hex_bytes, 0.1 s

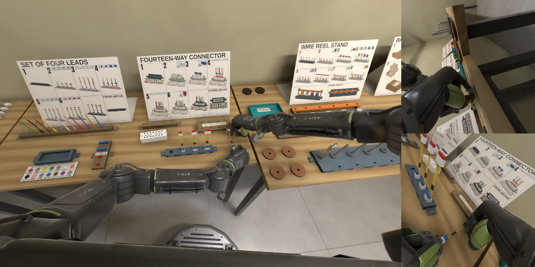R 146 583 443, -23 97 9, -65 -23 72, 0, tips 21 44 80, 17 48 125, 6 44 75, -10 40 66, -23 38 60. L 150 609 365, -3 49 87, -100 3 -6, 1, tips 15 -35 124, 16 -58 126, 7 -45 63, -10 -43 56, -22 -42 51. Base. Head 3 53. Camera 1421, 0 80 60, 100 0 0

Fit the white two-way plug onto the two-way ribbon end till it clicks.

800800800800800800FFF8008008008008008008008008008008008008008008008137FA7D1800800800FFF800800800800800800800800800800800800800800800800800800800800
